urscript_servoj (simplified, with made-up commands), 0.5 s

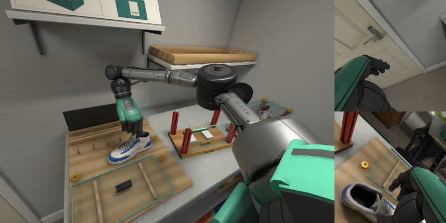R joints 108 39 -107 68 117 -109 -147, 516 -268 133, 13 -1 -99, -99 7 -13, 33, tips 15 13 125, 15 79 125, 6 43 74, -10 40 66, -21 40 59. L joints 91 67 -38 116 79 -106 40, 446 286 370, 0 1 -100, -100 0 0, 96, tips 15 12 123, 21 -106 124, 4 -106 125, -13 -107 122, -28 -104 102. Torso joints 238. Base. Head -42 26. Camera 129 -61 492, 61 -60 -52, -66 -75 9
right: servoj([1.8887, 0.6781, -1.8739, 1.1866, 2.0478, -1.8938, -2.5665])
right: rq_move(167)
right: set_thumb([0.015, 0.013, 0.125])
right: set_index([0.015, 0.079, 0.125])
right: set_middle([0.006, 0.043, 0.074])
right: set_ring([-0.010, 0.040, 0.066])
right: set_little([-0.021, 0.040, 0.059])
left: servoj([1.5798, 1.1645, -0.6689, 2.0237, 1.3845, -1.8486, 0.6995])
left: rq_move(0)
left: set_thumb([0.015, 0.012, 0.123])
left: set_index([0.021, -0.106, 0.124])
left: set_middle([0.004, -0.106, 0.125])
left: set_ring([-0.013, -0.107, 0.122])
left: set_little([-0.028, -0.104, 0.102])
set_torso([0.238])
set_base([0.000, 0.000, 0.0000])
set_head([-0.7279, 0.4514])

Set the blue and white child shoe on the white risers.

right: servoj([1.8718, 0.6728, -1.8749, 1.1830, 2.0299, -1.8781, -2.5769])
right: set_thumb([0.015, 0.012, 0.125])
right: set_index([0.015, 0.081, 0.126])
right: set_middle([0.006, 0.043, 0.076])
right: set_ring([-0.010, 0.040, 0.067])
set_base([0.000, 0.000, -0.0001])
